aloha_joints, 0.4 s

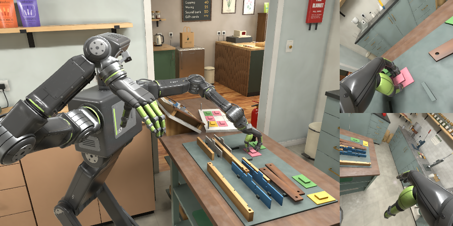R joints 140 69 -87 114 -79 102 -133, 360 -299 396, 0 1 -100, 100 0 0, 96, tips 15 -12 123, 21 106 124, 4 106 125, -13 107 122, -28 104 102. L joints 91 52 -109 87 52 -67 90, 583 371 28, 1 0 -100, -76 -66 0, 26, tips 15 -24 124, 24 -66 125, 6 -65 125, -10 -40 65, -22 -39 59. Torso joints 455. Base. Camera 700 -860 687, -39 85 -36, 91 41 -3
[1.596, 0.905, -1.901, 1.523, 0.913, -1.175, 1.573, 0.27, 0.015, -0.024, 0.124, 0.024, -0.066, 0.125, 0.006, -0.065, 0.125, -0.010, -0.040, 0.065, -0.022, -0.039, 0.059, 2.445, 1.207, -1.519, 1.997, -1.380, 1.775, -2.326, 1.00, 0.015, -0.012, 0.123, 0.021, 0.106, 0.124, 0.004, 0.106, 0.125, -0.013, 0.107, 0.122, -0.028, 0.104, 0.102, 0.455, 0.000, 0.000, 0.000]

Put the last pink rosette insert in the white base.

[1.621, 0.916, -1.886, 1.536, 0.933, -1.204, 1.547, 0.08, 0.016, -0.034, 0.123, 0.023, -0.061, 0.124, 0.006, -0.062, 0.124, -0.010, -0.041, 0.060, -0.021, -0.040, 0.055, 2.446, 1.207, -1.519, 1.998, -1.379, 1.776, -2.326, 1.00, 0.015, -0.012, 0.123, 0.021, 0.106, 0.124, 0.004, 0.106, 0.125, -0.013, 0.107, 0.122, -0.028, 0.104, 0.102, 0.455, 0.000, 0.000, 0.000]
